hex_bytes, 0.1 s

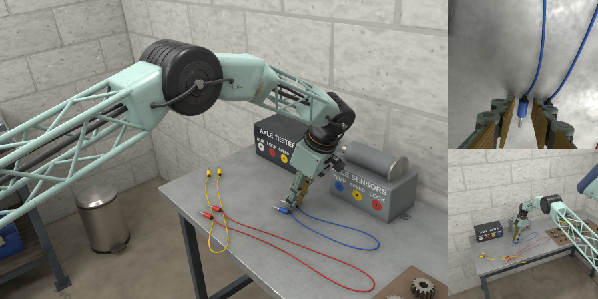R 134 755 1028, -28 93 24, -66 0 -75, 30. Base. Camera 786, -5 47 88, 99 11 0

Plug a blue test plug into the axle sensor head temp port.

806807807800800800D4F800800800
